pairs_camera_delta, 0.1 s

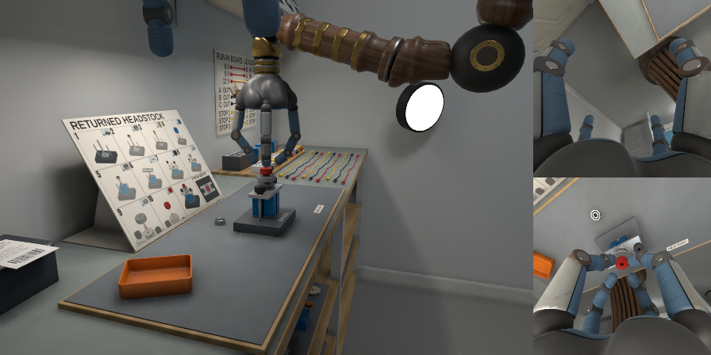R 0 -47 841, 0 97 23, 100 1 -1, 36, tips 0 -28 179, 27 0 179, 0 28 179, -27 0 179. L -112 -102 232, 0 97 22, 15 -22 96, 195, tips 0 110 179, 110 0 179, 0 -110 179, -110 0 179. Base. Camera 322, 0 -97 -23

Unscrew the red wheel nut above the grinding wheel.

R: position x=-1 y=+16 z=+3 rotation rx=+0.2 ry=+2.1 rz=+0.6 grip=+1 thumb thumb_x=+0 thumb_y=+0 thumb_z=+0 index index_x=+0 index_y=+0 index_z=+0 middle middle_x=+0 middle_y=+0 middle_z=+0 ring ring_x=+0 ring_y=+0 ring_z=+0 | L: position x=+0 y=+0 z=+0 rotation rx=+0.0 ry=+0.0 rz=-0.1 | base forward=+0 left=+0 turn_left=+0.0
